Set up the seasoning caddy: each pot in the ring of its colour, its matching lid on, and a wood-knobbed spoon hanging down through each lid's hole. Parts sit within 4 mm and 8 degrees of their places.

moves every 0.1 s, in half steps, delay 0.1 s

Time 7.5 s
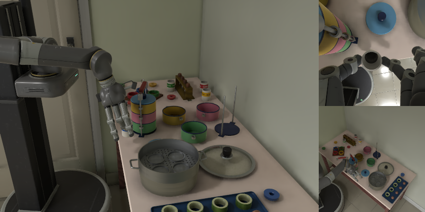C525 R466648536533594500500500400041t500466675i530598675m500530677r470598675e353563504

R461432575501480502500e470460520
R466430575501482502500e481460521
R473430577501482502500
R479430580501480502500
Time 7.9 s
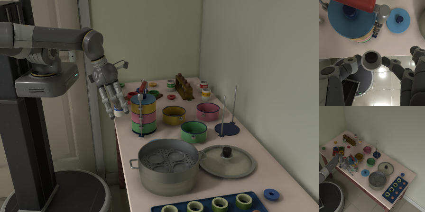C525 R457630555533594504516499401041t500466675i530595677m500530677r470595677e346551510

R484432581501478502500
R492438587503476500500
R499448595503472500500e546480498
R504462598501470502500e566484494
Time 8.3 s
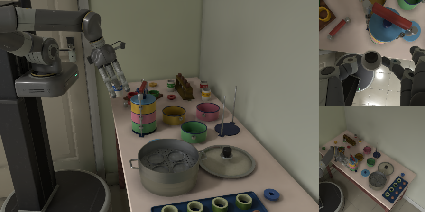C525 R454617574531594510534499406041t500466675i530595677m500530677r470595677e351544512

R508476603501468502500e581480497
R509488607503468500500
R510498609503470500500
R509510607503470500500
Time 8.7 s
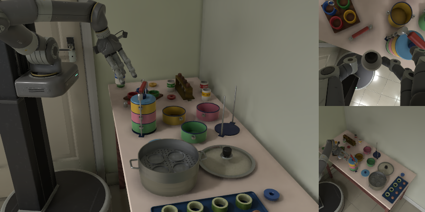C525 R456614597527595517554499416041t500466675i530595677m500530677r470595677e371538513

R506522607503470500500
R502532602502472499500
R501538601502472499500
R501540601503472500500
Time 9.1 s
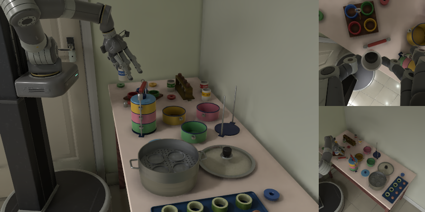C525 R457620617523595522569499428041t500466675i530595677m500530677r470595677e389534518

R504538601503474500500
R508532603502474499500
R515526605502476499500
R520524605502476499500e607514572
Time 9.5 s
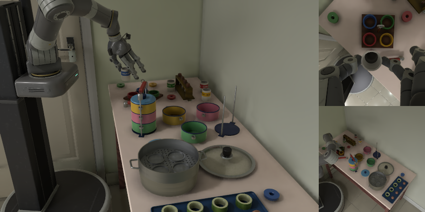C525 R458628643517595527584500445041t500466675i530595677m500530677r470595677e419531535

R528524602502474499500
R540534592502470499500
R553548576502468499500
R559562555502470499500
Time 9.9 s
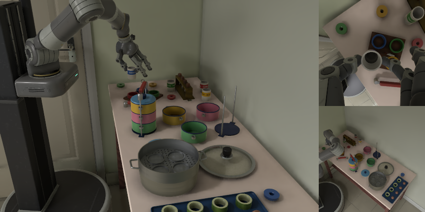C525 R465635661512595529593500463041t500466675i530595677m500530677r470595677e437537547

R559570534502474499500
R547562518502480499500e547578510
R527546511502488499500e528554505
R512526505
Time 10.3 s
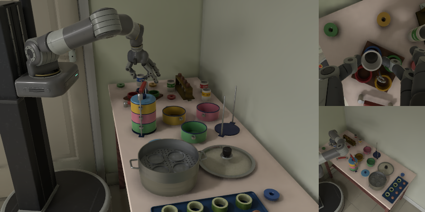C525 R476648668506595531598501480041t500466675i530595677m500530677r470595677e451554553

hold
R500500500
hold
hold
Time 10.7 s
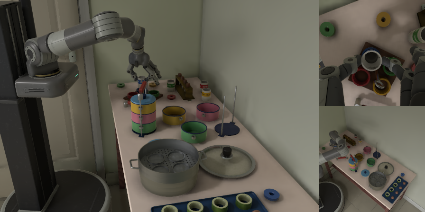C525 R476650669506595532598500481041t500466675i530595677m500530677r470595677e453557554

R499506498
R497516497
R497524497
R499530498
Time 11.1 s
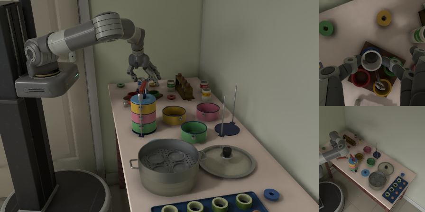C525 R476654668506595532598500481041t500466675i530595677m500530677r470595677e453558554

R500526500
R500516500
R500508500
hold
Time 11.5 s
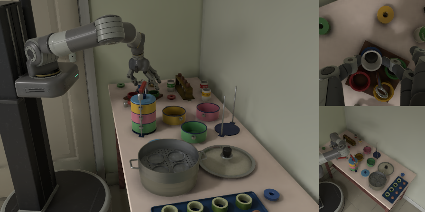C525 R476658668506595532598500481041t500466675i530595677m500530677r470595677e454560555

hold
R500500500t500508498m500488497
Rt500502500m500497500
Rt500499500m500501500
Rt500498500m500502500
R500498500t500497500m500503500
R500494500t500495500i500502499m500505500r500502499
R500482500t500487500i500516491m500513500r500516491
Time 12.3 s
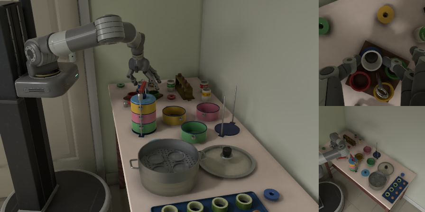C525 R476657668506595532598500481048t500463676i530595677m500534678r470595677e454560555

R500470500t500486500i500517491m500515500r500517491e494490492
R506456501500504500500i500516490r500516490
R511452504500510500500i500515489r500515489
R524466506500520500500i500512491r500512491
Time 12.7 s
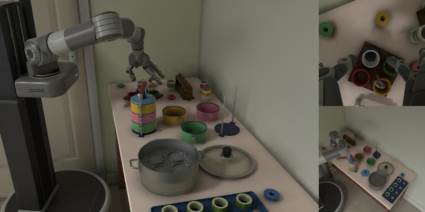C525 R477648669508595532597500477075t500450676i530614666m500548678r470614666e452555554

R535486510503530500500i500510492r500510492
R542498512503536500500i500505495r500505495
R542502512500536500500
R540500513500536500500i500502498r500502498e504478536
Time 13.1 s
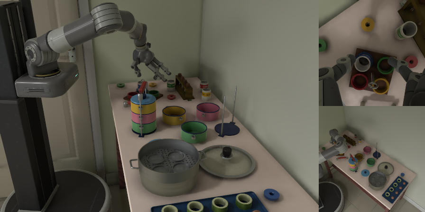C525 R485647671514594530590501456076t500449676i530623658m500549678r470623658e452550558

R539500512500536497500e504480536
R540498511500536497500e502476537
R539500512502536499500
R542502512502536499500
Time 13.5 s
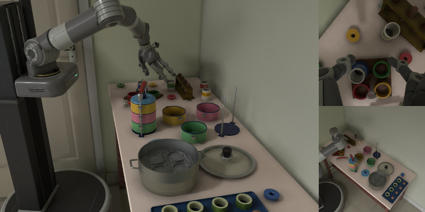C525 R495647674523594525572501430076t500449676i530625657m500549678r470625656e453544569

R542502512500534497500
R540500513500534497500
R540502513500536497500
R542502512499536498500
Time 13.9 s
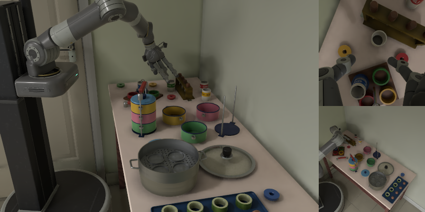C525 R505647676530594518550500413076t500449676i530625657m500549678r470625657e454541580

R540500513500536500500
R541502515500536497500e507504546
R542506512500532497500e510510546
R535514510499524498500e510514536
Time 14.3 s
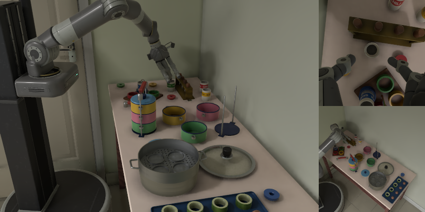C525 R514648679534594509525500403076t500449676i530625657m500549678r470625657e455542591

R524518506499514498500e508514525
R513512503
R504502502502500499500
hold
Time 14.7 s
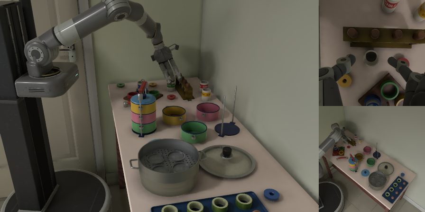C525 R517651680535593507519500402076t500449676i530625657m500549678r470625657e457544594

R499500498
Rt500504500m500496500
R497506500t500512500m500488500
R497514500
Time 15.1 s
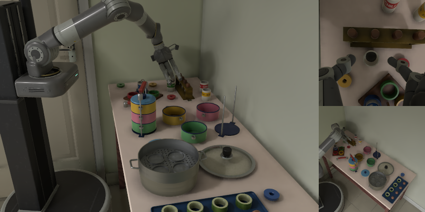C525 R517651680535593507519500402070t500452676i530625657m500545678r470625657e457544594

R500528500t500512500m500488500
R500538500t500512500m500488500
R499536498t500502500i500499501m500497500r500499501
R499528498t500506499i500496504m500492499r500496504
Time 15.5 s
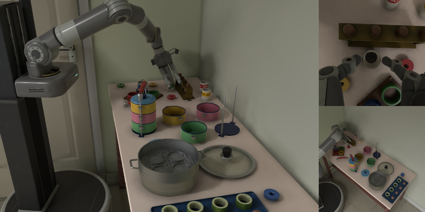C525 R517658680535593507519500402044t500465676i530625657m500532678r470625657e458547595

R500518500t500502500i500500501m500497500r500500501
R500510500t500507499i500496503m500490498r500496503
R500504500t500511498i500494505m500485496r500494505
Rt500511497i500491507m500483495r500491507
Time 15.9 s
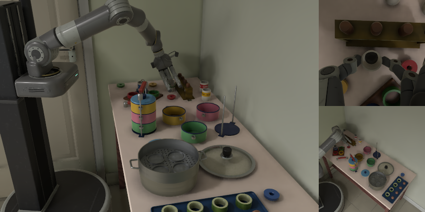C525 R517661680535593507519500402042t500466676i530621661m500531678r470621661e459548596

Rt500512497i500493505m500482495r500493505
Ri500495503r500495503
Ri500498501r500498501
R500502500
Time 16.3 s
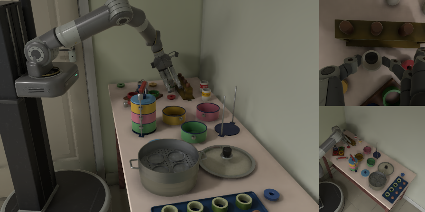C525 R517661680535593507519500402041t500466675i530606671m500530677r470606671e459549596

R500500500
R500492500
R497478497
R488464489
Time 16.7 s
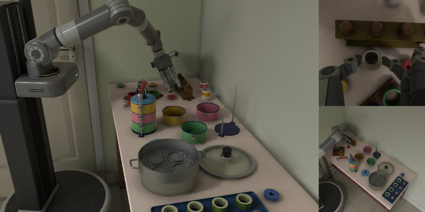C525 R517659680535593507519500402041t500466675i530603673m500530677r470603673e458547595

R472458476
R457460461e472454461
R442466447e466450453
R436474439e459446451
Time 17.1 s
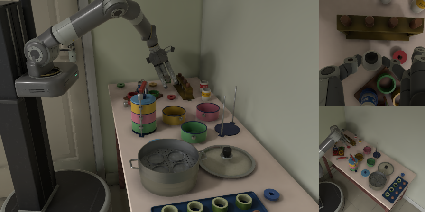C525 R508651672536593507519500402041t500466675i530603673m500530677r470603673e452537587

R434480440e456448456
R438492445e461458462
R447500453e468470472
R466510469e483486483
